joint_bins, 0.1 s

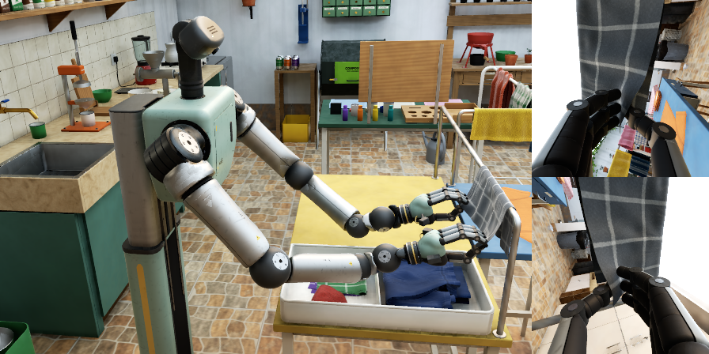R joints 41 14 -65 63 53 -8 38, 810 -117 223, 96 -1 29, -29 0 96, 3, tips 0 -13 145, 23 4 147, 0 7 147, -23 8 147. L joints 41 14 -67 64 54 -9 38, 805 110 225, 96 0 29, 29 1 -96, 0, tips 0 10 146, 23 -8 147, 0 -6 148, -23 -7 147. Torso joints 754. Base. Camera 507 -1314 869, -18 91 -37, 98 18 -4

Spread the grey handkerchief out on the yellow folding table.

128 128 128 128 128 128 128 0 128 130 128 128 128 128 128 126 128 128 127 128 128 128 128 129 128 128 128 0 128 127 128 128 130 128 128 128 128 128 129 128 128 128 128 128
